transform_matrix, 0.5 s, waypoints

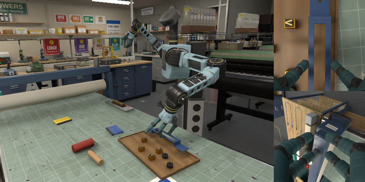R 420 -400 455, 52 -24 -82, -63 54 -56, 18, tips 19 -17 131, 19 17 131, -19 17 131, -19 -17 131. L 196 574 76, 20 -32 -93, -85 -53 0, 112, tips 19 92 115, 19 -92 115, -19 -25 131, -19 26 131. Base. Camera 318 1440 514, 0 -97 -26, -100 1 -3
right matrix: -0.576 -0.630 0.521 0.420 -0.808 0.538 -0.242 -0.400 -0.128 -0.560 -0.818 0.455; gripper: 0.018; thumb: 0.019 -0.017 0.131; index: 0.019 0.017 0.131; middle: -0.019 0.017 0.131; ring: -0.019 -0.017 0.131
left matrix: 0.488 -0.850 0.197 0.196 -0.788 -0.526 -0.318 0.574 0.374 0.000 -0.927 0.076; gripper: 0.112; thumb: 0.019 0.092 0.115; index: 0.019 -0.092 0.115; middle: -0.019 -0.025 0.131; ring: -0.019 0.026 0.131
base: 0.000 0.000 0.000

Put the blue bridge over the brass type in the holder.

right matrix: -0.576 -0.630 0.521 0.420 -0.808 0.538 -0.241 -0.401 -0.129 -0.560 -0.819 0.455; index: 0.019 0.017 0.132; middle: -0.019 0.017 0.132; ring: -0.019 -0.016 0.130
left matrix: 0.497 -0.844 0.201 0.226 -0.784 -0.536 -0.313 0.510 0.372 -0.002 -0.928 0.103; thumb: 0.019 0.092 0.116; middle: -0.019 -0.013 0.128; ring: -0.019 0.013 0.128
